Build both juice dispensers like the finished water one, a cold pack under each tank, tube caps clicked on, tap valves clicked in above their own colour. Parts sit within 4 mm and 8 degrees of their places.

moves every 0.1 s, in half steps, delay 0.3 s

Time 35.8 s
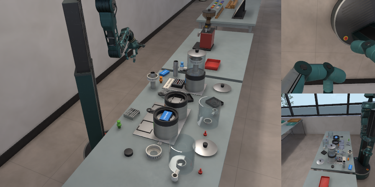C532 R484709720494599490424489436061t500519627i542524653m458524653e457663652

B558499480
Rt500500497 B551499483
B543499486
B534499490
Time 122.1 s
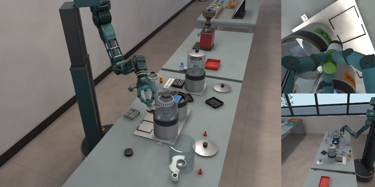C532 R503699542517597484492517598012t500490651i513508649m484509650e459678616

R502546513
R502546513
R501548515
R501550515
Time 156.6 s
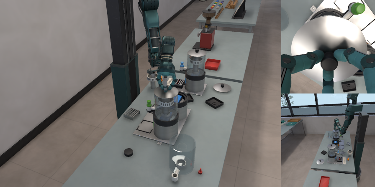C532 R527671532500600500519500598021t500483652i517510652m484509652e519657597

R500458500t500494500i504502500m497502500
R501458502t500494500i504502500m496502500
R501468502t500496500i502501500m497502500
R500482500m499501500
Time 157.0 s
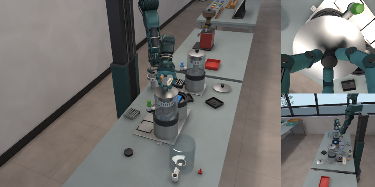C532 R527667532500600500519500598026t500480652i519511652m481511653e520655593

hold
hold
hold
hold
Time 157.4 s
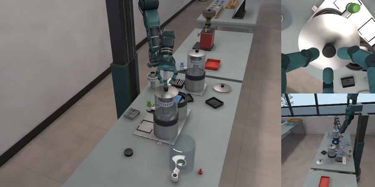C532 R528661532500600500519501598034t500475652i522513652m478513653e520654590

Rt500482500i490494501m486508500
Rt500470503i480489490m480511503
Rt500467501i480488489m477513503
Rt500471499i481489487m477513501
Rt500480498i483490485m478513498
Ri487492486m483510497
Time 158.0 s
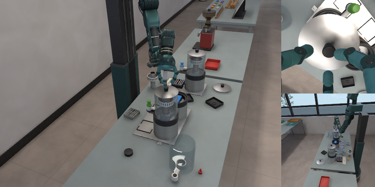C532 R527661532500600500519500598050t500452655i509505648m464521655e520654591

Rt500495499i492495488
hold
Rt500499500
hold
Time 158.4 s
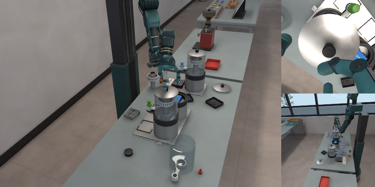C532 R527661532500600500519500598088t500427653i488493629m438536653e520654591

hold
R526506489502512499500
R553516476503522501500
R582528467504534500500
R596540467506542499500
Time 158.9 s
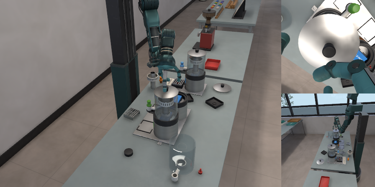C532 R529661531500600500522500598091t500426653i487493626m437536653e521653590

R602552475509550500500
R597562484509552500500
R590570497509554500500
R581576506506556499500
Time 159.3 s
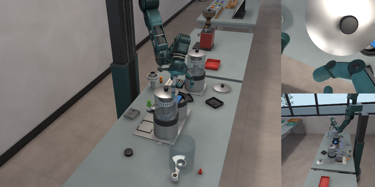C532 R547669525501600505548495588091t500426653i487493626m437536653e532649586

R573580517504558500500
R567580526504558498500
R562578534501558497500
R555576537501558497500
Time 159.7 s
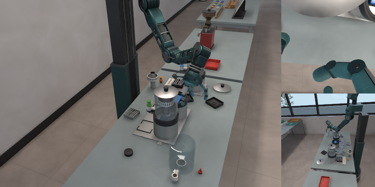C532 R564685526503599510578491562091t500426653i487493626m437536653e541643584

R549572543498558496500
R545568549498558496500
R544564552498558496500
R542558553498560496500
